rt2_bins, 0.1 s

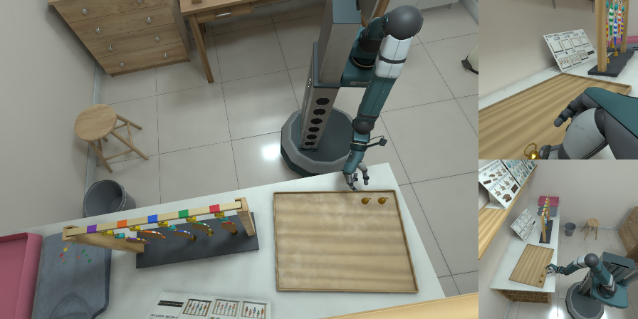R 24 -573 868, 47 -63 -62, -80 -60 1, 22, tips 16 21 124, 15 73 126, 6 43 74. Base. Camera -310 -934 1908, -13 39 -91, 99 11 -10

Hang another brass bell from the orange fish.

0 130 126 126 129 129 130 200 128 129 128 128 127 128 128 128 128 128 128 128
